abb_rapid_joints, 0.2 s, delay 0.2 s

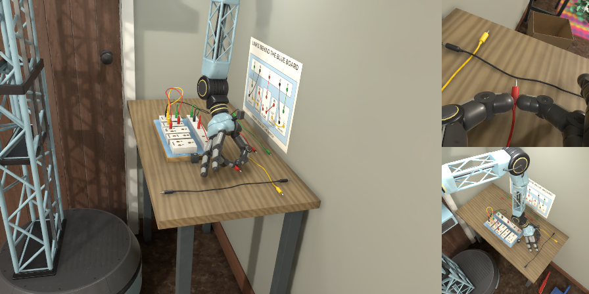R joints 13 88 -5 96 -124 43 -92, 593 -356 41, 17 -69 -70, -92 -36 13, 3, tips 0 -15 159, 30 97 175, 0 11 161, -30 102 173. Torso joints 898. Camera 265 -1342 616, 24 86 -44, 97 -23 8
MoveAbsJ [13.4,87.6,-5.4,96.3,-123.6,42.8,-91.9], vmax, fine, tool0;
g_MoveTo 2.8;
Set_thumb [0.0,-14.7,158.5];
Set_index [30.3,97.4,175.5];
Set_middle [0.0,11.4,160.5];
Set_ring [-30.3,102.2,173.2];
Set_torso [898.0];

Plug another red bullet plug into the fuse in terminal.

MoveAbsJ [13.6,86.7,-4.9,97.4,-123.6,43.4,-92.1], vmax, fine, tool0;
g_MoveTo 0.0;
Set_thumb [0.0,1.0,148.1];
Set_index [30.3,95.2,175.9];
Set_middle [0.0,-12.6,144.4];
Set_ring [-30.3,99.1,175.1];
Set_torso [894.8];
